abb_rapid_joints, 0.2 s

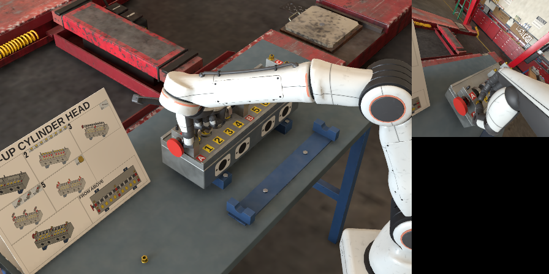R joints 12 16 91 -66 92 74, 580 -243 187, -1 0 -100, -22 -98 0, 0, tips 24 49 155, 26 79 158, 9 63 99, -14 59 88, -31 58 79. Torso joints 416. Base. Camera 478 805 1178, 5 -73 -68, -100 -7 0
MoveAbsJ [11.5,16.3,91.3,-65.7,91.9,74.4], vmax, fine, tool0;
g_MoveTo 0.4;
Set_thumb [24.2,49.4,155.1];
Set_index [26.0,78.8,157.9];
Set_middle [9.5,63.3,98.9];
Set_ring [-14.0,59.2,88.2];
Set_little [-30.9,57.7,79.3];
Set_torso [415.9];
Set_base [0.0,0.0,0.0];

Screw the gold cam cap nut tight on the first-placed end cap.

MoveAbsJ [11.5,16.5,91.2,-65.7,91.9,74.4], vmax, fine, tool0;
g_MoveTo 6.4;
Set_thumb [24.2,44.4,154.1];
Set_index [25.0,83.8,156.9];
Set_middle [9.4,63.2,99.0];
Set_ring [-14.1,59.2,88.5];
Set_little [-30.4,57.8,79.3];
Set_base [0.1,-0.1,0.0];
